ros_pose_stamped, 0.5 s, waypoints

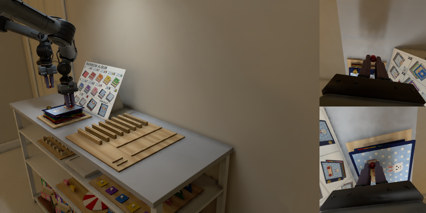R 435 -39 82, 0 -3 -100, -100 2 0, 17. L 431 190 151, 0 0 -100, 100 -9 0, 17. Base. Camera -172 -1352 555, 67 66 -34, 70 -71 -1
right_pose: {position: {x: 0.4351, y: -0.0394, z: 0.0824}, orientation: {x: 0.700, y: -0.714, z: 0.012, w: 0.009}}
right_gripper: {position: 0.0171}
left_pose: {position: {x: 0.4312, y: 0.1901, z: 0.1508}, orientation: {x: -0.737, y: -0.676, z: 0.000, w: 0.000}}
left_gripper: {position: 0.0169}
base: {forward: 0.0000, left: 0.0000, turn_left: 0.000}

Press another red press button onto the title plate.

right_pose: {position: {x: 0.4345, y: -0.0398, z: 0.0793}, orientation: {x: 0.700, y: -0.714, z: 0.011, w: 0.010}}
right_gripper: {position: 0.0124}
left_pose: {position: {x: 0.4310, y: 0.1900, z: 0.1507}, orientation: {x: -0.737, y: -0.676, z: 0.000, w: 0.000}}
left_gripper: {position: 0.0121}
base: {forward: 0.0000, left: -0.0003, turn_left: 0.000}
